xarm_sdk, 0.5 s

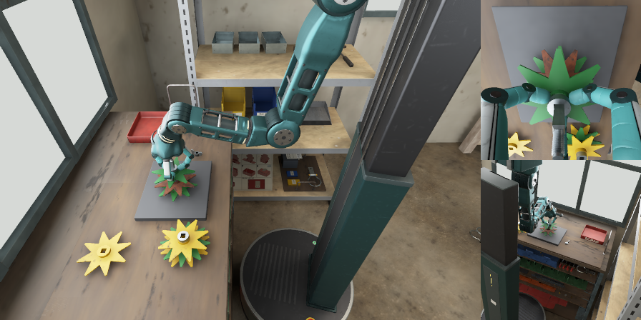R 471 75 898, 0 0 -100, -96 28 0, 28, tips 0 -25 136, 19 11 136, -18 10 136. Base. Camera 118 628 1518, 17 -72 -67, -97 -23 0
arm.set_servo_cartesian([471.3, 75.2, 897.9, -179.9, 0.2, -106.2])
arm.set_gripper_position(162)
arm.move_thumb(0.0, -25.2, 135.7)
arm.move_index(18.8, 10.8, 135.5)
arm.move_middle(-17.6, 10.2, 135.9)
base.move(0.0, 0.0, 0.0)

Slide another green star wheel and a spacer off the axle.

arm.set_servo_cartesian([463.2, 89.0, 991.9, -179.8, 0.3, -106.2])
arm.set_gripper_position(77)
arm.move_thumb(0.0, -11.3, 127.6)
arm.move_index(-0.2, 0.4, 121.5)
arm.move_middle(1.6, -0.4, 120.8)
base.move(-0.1, 0.0, 0.0)
